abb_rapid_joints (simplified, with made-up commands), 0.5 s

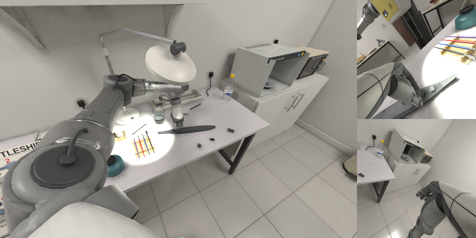R joints 54 68 -25 127 66 -98 58, 603 -302 356, 0 0 -100, 100 0 0, 104, tips 9 -10 133, 25 112 135, 7 113 135, -11 113 131. L joints 64 60 -75 69 124 -89 -116, 600 396 37, 0 0 -100, 67 74 0, 0, tips 19 -45 123, 20 -57 124, 7 -47 74, -11 -45 66. Torso joints 673. Base. Head 34 41. Camera 126 48 629, 62 43 -66, 57 -82 0
T_ROB_R: MoveAbsJ [53.6,67.6,-24.6,127.1,65.5,-98.3,58.2], v10, fine, tool0;
T_ROB_R: g_MoveTo 103.7;
T_ROB_R: Set_thumb [8.8,-10.0,133.1];
T_ROB_R: Set_index [24.9,112.2,134.9];
T_ROB_R: Set_middle [6.5,112.7,135.3];
T_ROB_R: Set_ring [-11.4,113.1,131.3];
T_ROB_L: MoveAbsJ [64.2,59.7,-75.4,68.9,123.9,-88.6,-116.2], v10, fine, tool0;
T_ROB_L: g_MoveTo 0.0;
T_ROB_L: Set_thumb [18.6,-44.5,122.7];
T_ROB_L: Set_index [20.2,-57.2,124.2];
T_ROB_L: Set_middle [6.8,-46.9,74.1];
T_ROB_L: Set_ring [-10.9,-44.6,65.7];
Set_torso [673.1];
Set_base [0.0,0.0,0.0];
Set_head [34.5,41.2];

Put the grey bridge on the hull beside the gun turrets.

T_ROB_R: MoveAbsJ [53.7,67.6,-24.6,127.0,65.6,-98.4,58.2], v10, fine, tool0;
T_ROB_L: MoveAbsJ [64.4,72.5,-74.6,81.6,130.9,-74.7,-95.0], v150, fine, tool0;
T_ROB_L: Set_thumb [18.6,-46.5,120.7];
T_ROB_L: Set_index [20.5,-54.5,122.8];
T_ROB_L: Set_middle [6.7,-46.8,74.3];
T_ROB_L: Set_ring [-10.9,-44.1,66.5];
Set_torso [671.9];
Set_base [-0.2,0.1,0.0];
